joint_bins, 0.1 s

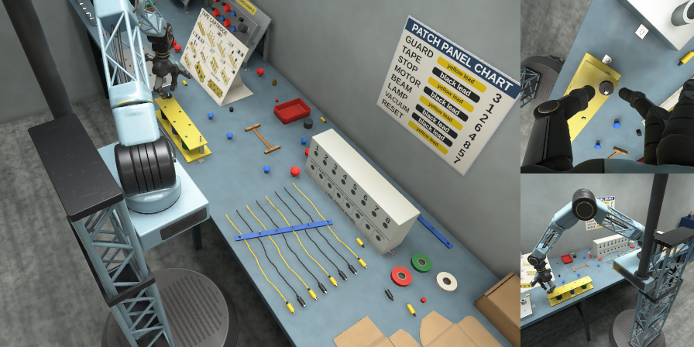R joints -74 54 -18 88 22 41 18, 409 659 118, 0 0 -100, 88 48 0, 41, tips 0 -34 175, 30 124 157, 0 31 178, -30 123 158. Torso joints 672. Base. Camera -128 -698 1228, 41 51 -76, 82 -57 6

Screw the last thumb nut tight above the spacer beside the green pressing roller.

131 124 127 134 129 126 128 68 128 128 128 128 128 128 128 128 128 128 128 128 128 128 128 128
